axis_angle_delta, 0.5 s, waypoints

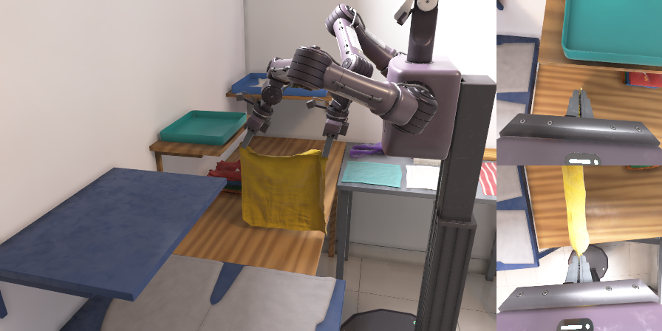R 310 75 1121, 21 -1 -98, -1 -100 1, 2. L 588 72 1129, 47 0 -88, -1 -100 0, 2. Base. Camera 166 1374 1624, 28 -88 -39, -96 -29 -3

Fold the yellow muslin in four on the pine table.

right position: 0.0 -0.2 -0.1; gripper: 0.0
left position: 0.0 -0.1 0.0; gripper: 0.5
base: 0.0 0.0 0.0
